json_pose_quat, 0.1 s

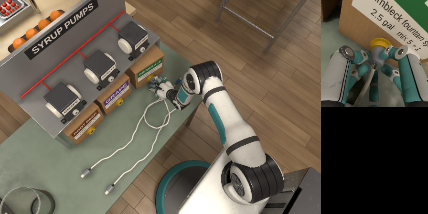R 650 -267 46, 83 -18 -53, -37 -89 -26, 28, tips 0 -23 145, 26 -7 145, 11 20 145, -13 15 143, -19 -5 143. Base. Camera 244 256 1321, 21 -31 -93, -77 -64 4
{"arm": {"position": [0.650, -0.267, 0.046], "rotation": [0.023, -0.845, 0.231, -0.482], "gripper": 0.028, "thumb": [0.000, -0.023, 0.145], "index": [0.026, -0.007, 0.145], "middle": [0.011, 0.020, 0.145], "ring": [-0.013, 0.015, 0.143], "little": [-0.019, -0.005, 0.143]}, "base": [0.000, 0.000, 0.000]}

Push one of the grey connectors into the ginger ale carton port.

{"arm": {"position": [0.646, -0.267, 0.046], "gripper": 0.035, "thumb": [0.000, -0.026, 0.145], "index": [0.028, -0.008, 0.145], "middle": [0.013, 0.023, 0.145], "ring": [-0.015, 0.018, 0.143], "little": [-0.023, -0.005, 0.143]}}
